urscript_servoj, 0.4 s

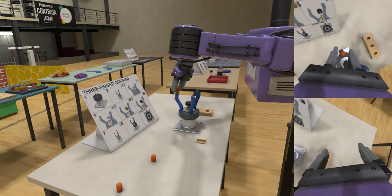R joints 137 85 51 128 44 92 -8, 485 -357 1044, 49 -12 -86, 34 -88 32, 94. L joints 100 17 81 109 53 75 35, 450 -94 991, 35 -31 -89, -67 -74 0, 34. Torso joints 764. Base. Camera 273 900 1242, 31 -91 -28, -95 -31 -5
servoj([2.3857, 1.4890, 0.8818, 2.2416, 0.7720, 1.6003, -0.1455]) # right
rq_move(0) # right
servoj([1.7480, 0.2935, 1.4076, 1.8986, 0.9298, 1.3117, 0.6068]) # left
rq_move(163) # left
set_torso([0.764])
set_base([0.000, 0.000, 0.0000])

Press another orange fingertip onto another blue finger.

servoj([2.3852, 1.4852, 0.8819, 2.2409, 0.7729, 1.5999, -0.1430]) # right
servoj([1.8164, 0.4327, 1.4236, 1.9994, 0.9697, 1.3866, 0.6208]) # left
set_base([0.000, 0.000, -0.0001])
